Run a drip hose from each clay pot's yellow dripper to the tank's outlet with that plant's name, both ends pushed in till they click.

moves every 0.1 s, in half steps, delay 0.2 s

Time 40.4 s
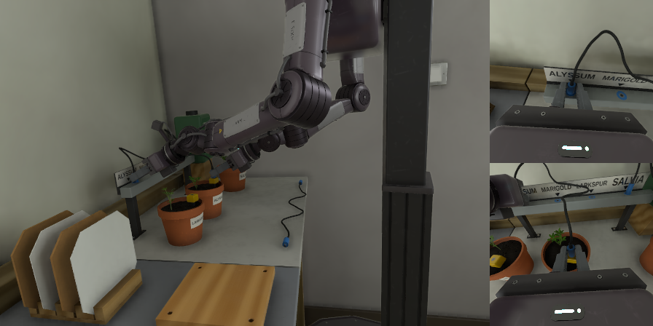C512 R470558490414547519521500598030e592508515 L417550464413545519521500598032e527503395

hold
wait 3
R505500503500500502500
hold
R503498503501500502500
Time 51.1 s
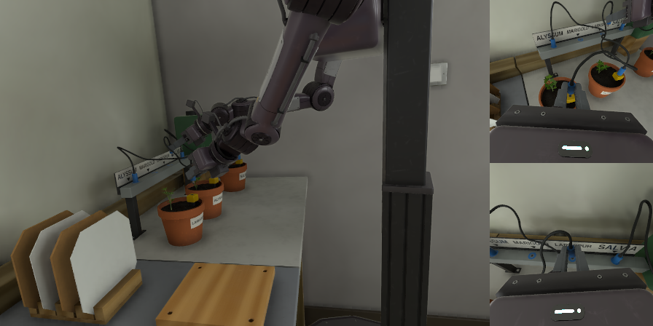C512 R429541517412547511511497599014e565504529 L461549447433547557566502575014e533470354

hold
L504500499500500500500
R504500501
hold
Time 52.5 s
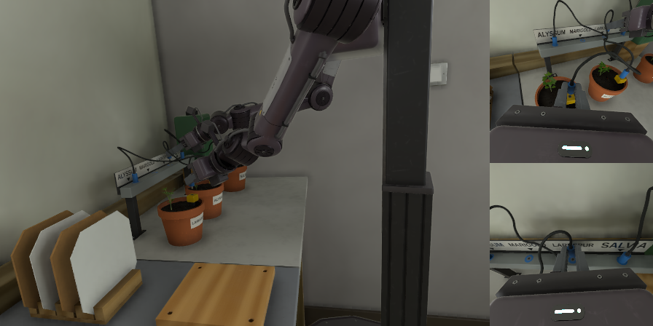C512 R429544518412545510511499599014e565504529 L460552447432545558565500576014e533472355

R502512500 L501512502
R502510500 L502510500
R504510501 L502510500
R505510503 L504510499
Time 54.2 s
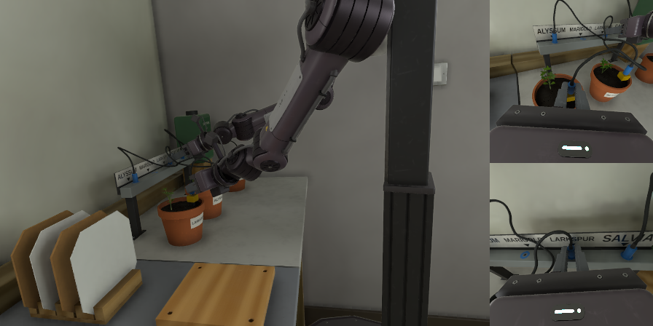C512 R429549518408538510511501599013e564503527 L460557447430539560565500576013e536478359

hold
L509542488
hold
hold
R519566507 L512544486
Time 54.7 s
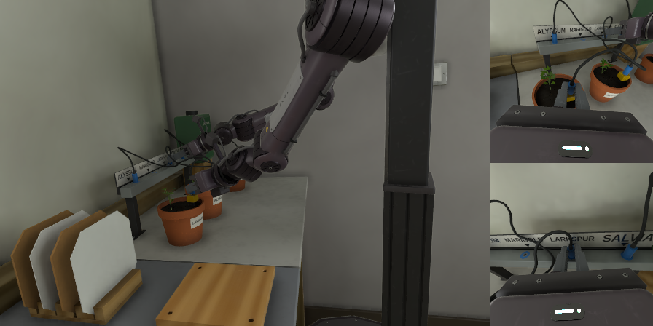C512 R429549518408537509511501599013e564503527 L460557447430539560565500576013e536478359

R519570507 L512546486
R521572507
R521574507 L512548486
hold
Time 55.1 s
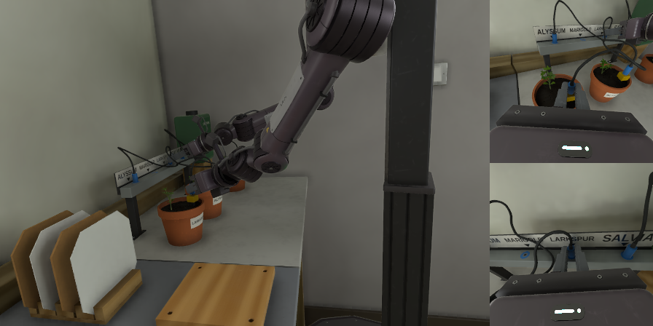C512 R429549518407536509511502599014e564503527 L460557447430538560565500576013e536478359

hold
hold
R513538505 L508526492
R506510501500500477512 L507508498487498484513
R506504501 L506504500490500489500e486482490
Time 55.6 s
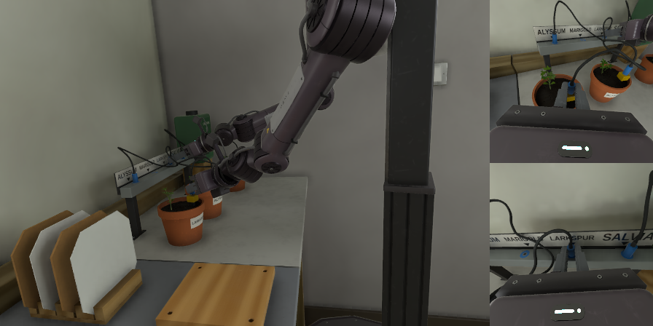C512 R429550518408537509511501599014e564503527 L461557447430538560565500576013e536478359

L507502498
hold
R504496501
hold
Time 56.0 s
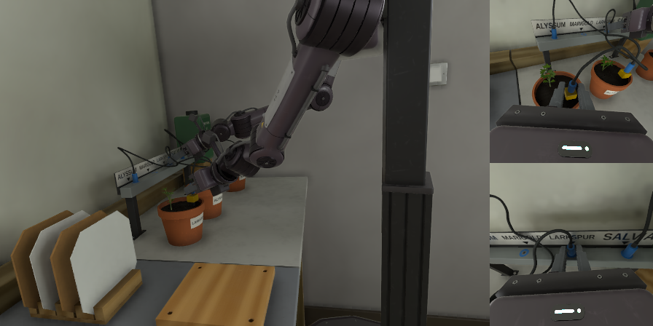C512 R430551518411545509511501599025e565504528 L461557447432545558565500576026e534475357

R502496500 L501498502
R498482501 L499482506
R494466500e494496509 L497468505
R493468502e491496510 L497470505
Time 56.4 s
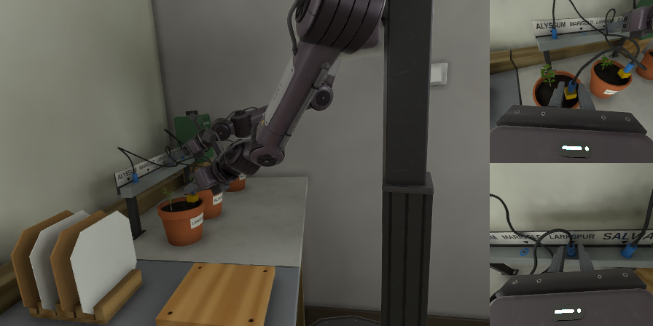C512 R430550518411546509511501599025e565503528 L461557447432545558565500576026e534474357

R496478501 L497478505
hold
hold
R502498500500500502475 L504500501500500500474
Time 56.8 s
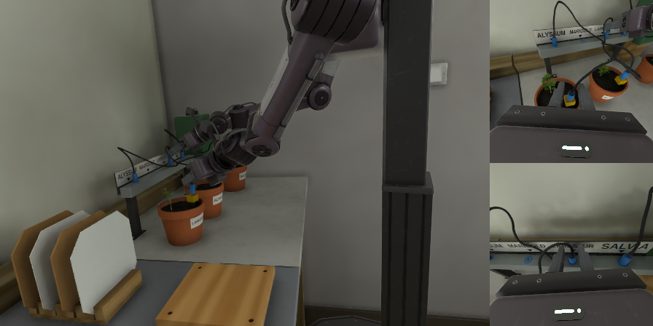C512 R428544518412546509511501599025e564503529 L459551448432545558565500576026e532471355

hold
R504500501
hold
hold
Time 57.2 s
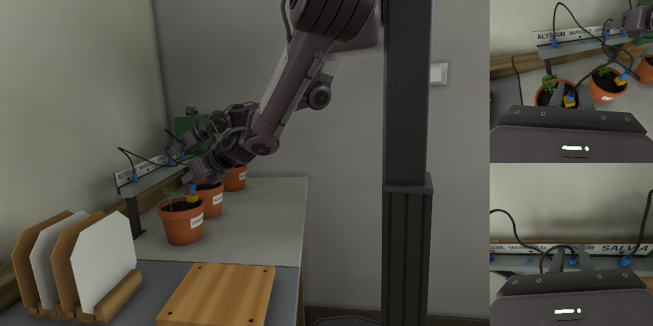C512 R428543518411545509511501599025e564503529 L460551448432546558565500576016e532471355

hold
hold
hold
R502500500
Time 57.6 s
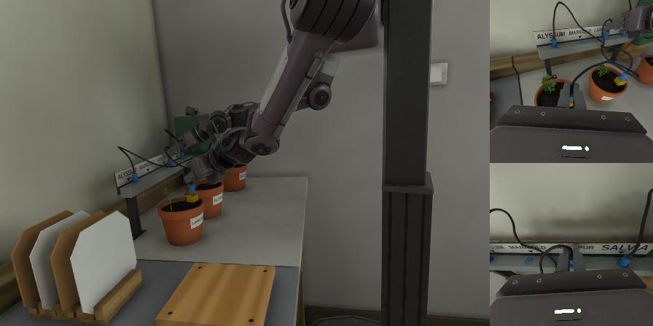C512 R428543518411545509511501599006e564503529 L460551448432545558565500576006e532471355

R502504500 L502504500
R502508500 L502508500
R504518501 L502516499
R507528504500500498500 L503522497
R509540504 L505530495
R511552505 L506538493
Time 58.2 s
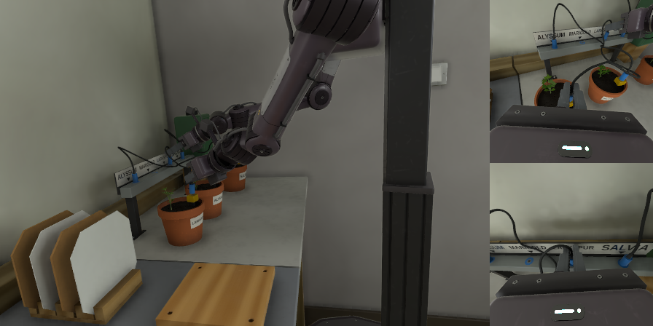C512 R428543518410543509511501599006e564503529 L460551448432544559565500576006e533473356

R513560507 L506542491
R515568508 L504544493
R513570507 L503546495
hold
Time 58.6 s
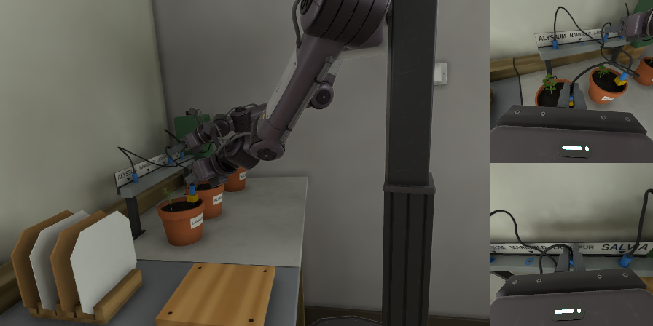C512 R428543518408539509511502599006e563503528 L460551448430540559565500576006e534474357

hold
R513572507502502476500 L503546495487500484500
R513572507501502471500 L504548493486500482500
R513574507502502469500 L506548493486500482500
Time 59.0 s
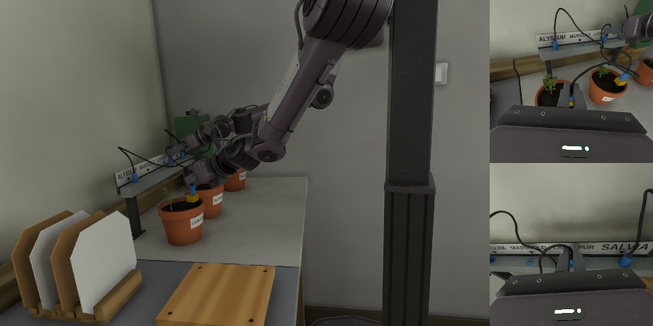C512 R428544518408538509511502599006e563503528 L460551448430540559565500576006e533474357

R511576507501500471500 L506550491486500484500
R510576509500500475500 L506552491486500484500
R512578509500502477500 L506554491
hold
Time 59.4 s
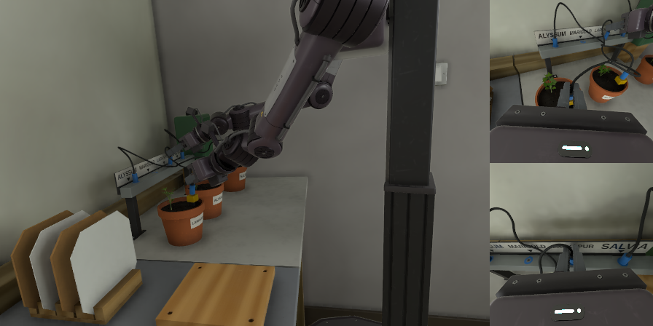C512 R428544518411545510511500599006e562502528 L460552448432544558565500576006e532473356

hold
hold
R508576508500500475500 L506554493486500482500
R506574508501500473500 L506554493485500480500
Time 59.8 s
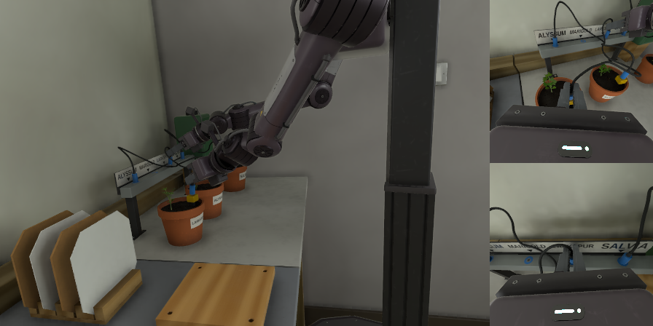C512 R428544518411545510512500599006e561502528 L460552448432545558565500576006e532473356

R504574507501500473500 L503552495484500481500
R506570508500500475500 L503552495486500482500
R511564507500500477500 L505552495487500484500
R511562507500500477500 L505552495487500484500
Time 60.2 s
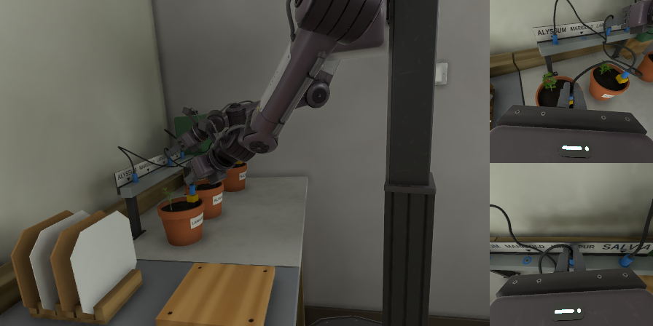C512 R427545518414551510511500599007e559501528 L460552448434550556564500577006e531472356

R509562506 L505552497
R509560506501502482500 L505552497487502484500
R509560506501502482500
hold
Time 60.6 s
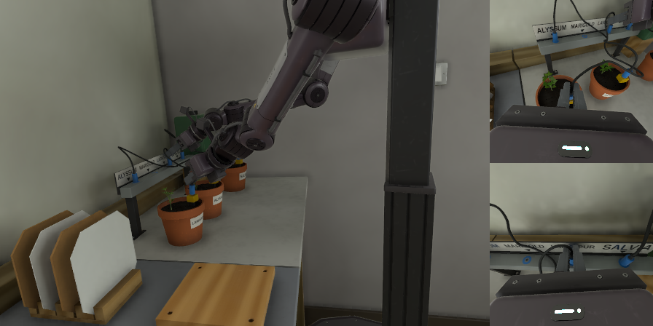C512 R426545518416554510512500599006e558501528 L459552448435553555564500576007e530472356

R508560508500500484500 L510544492
L510544492490500489500
hold
hold
R507540506501500490500 L508530494494500492500
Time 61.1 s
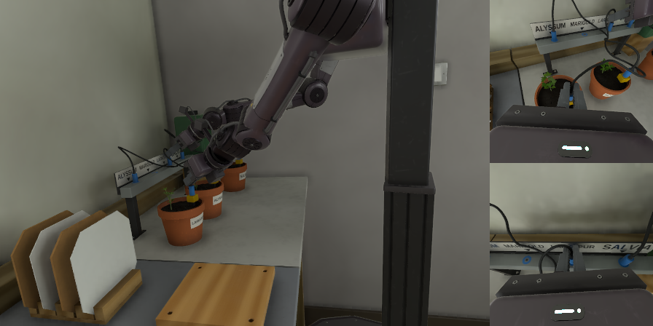C512 R426545518417555510512500599006e558501528 L459553449436554554565501576006e529472356

R505522503500500494500 L507516498497500495500
R503508503501500496500 L504506499499500498500
R502498500500500500500 L504496501500500500500
R502492500 L504494501
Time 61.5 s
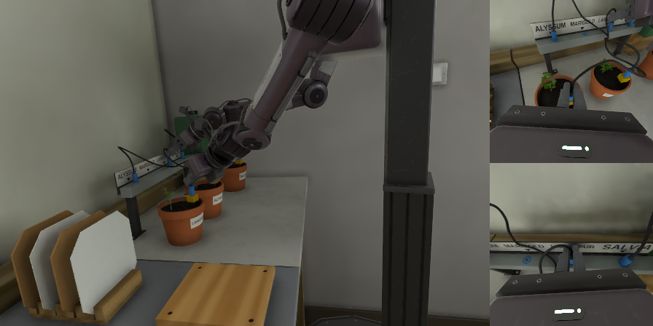C512 R426545518417555510511500599006e560502528 L459553449436554554565500576006e530471355

R502490500 L504492501
L504492501501500502500
R502488500
hold
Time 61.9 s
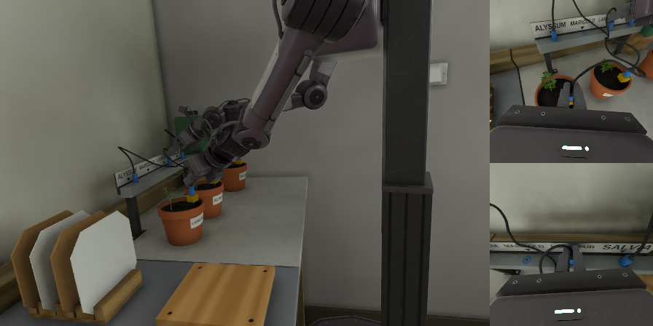C512 R426545518418556510511500599006e561502528 L459553449436555554565500576006e530471355

hold
R506496501500500500500
hold
hold
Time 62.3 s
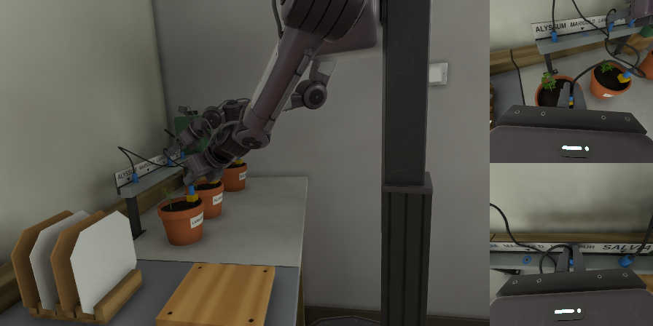C512 R426545518418556509511500599006e561502528 L459552449436554554565500576006e530470355

hold
L504496501
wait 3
R504496501500500500526 L504496501500500500526
hold
hold
L504496501501500502500
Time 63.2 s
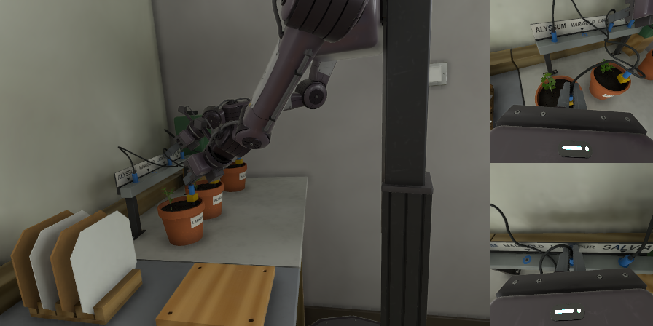C512 R426545518418557509511500599006e560502528 L459552449436555554565500576006e530471355

hold
hold
R506506501 L504502499
hold
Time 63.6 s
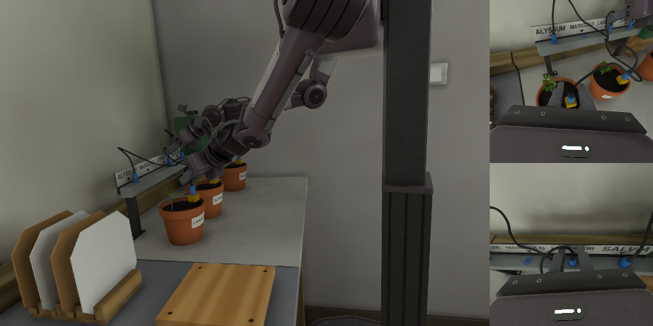C512 R426544518418556509511500599032e560501528 L459551449435553554565501576032e530471355

hold
hold
hold
hold
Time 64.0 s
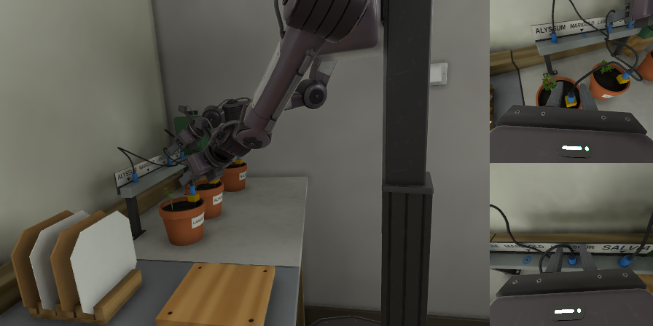C512 R426545518418557509511500599032e560502528 L459552449435554554565500576032e530471355

hold
hold
R502498499501500504500
hold
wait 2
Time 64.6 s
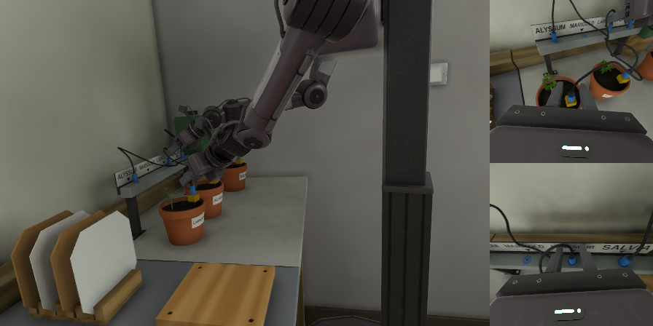C512 R426545518417555510511499599032e561502528 L459552449435554554565500576032e530471355

R511488499 L507496498
R523476498 L510492494
R543466494 L515486489
R562462493 L520484487
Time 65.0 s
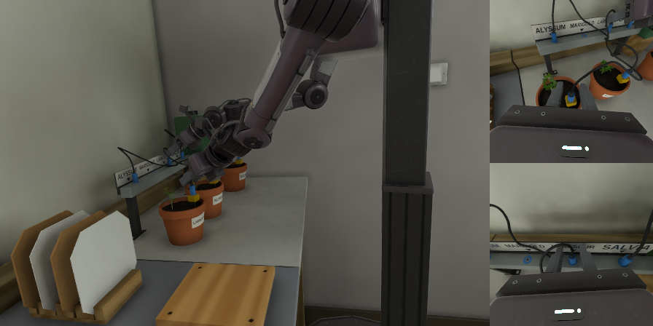C512 R428543518417555510511499599032e563503529 L459551449435554554565500576032e530470354

R577464489501500502500 L524482486
R587470483501500504500 L527484484
R592480478 L532490488
R595488475 L539498491
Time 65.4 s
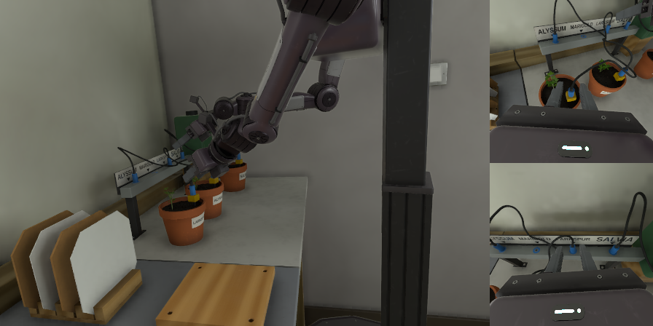C512 R442536515417554510511499599032e578506532 L463548445435554554565500576032e530464352

R597492475 L544506497
R597494477500502500500e568496517 L546512499
R596494479500502498500 L545514503
R589492482 L542514505
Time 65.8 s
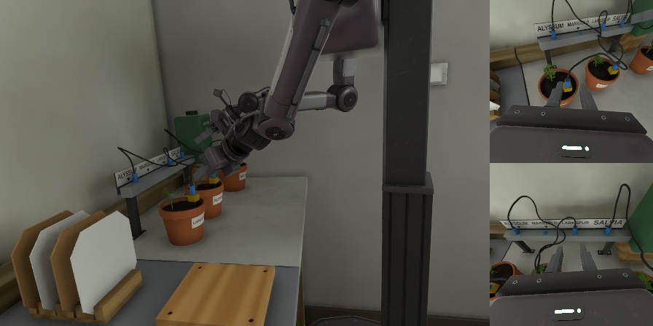C512 R463533510416554510511499599032e594507535 L472549444435554554565500576032e534463351

R574494486499500498500 L536512503
R554496489 L527508501
R528498495 L514504502
hold
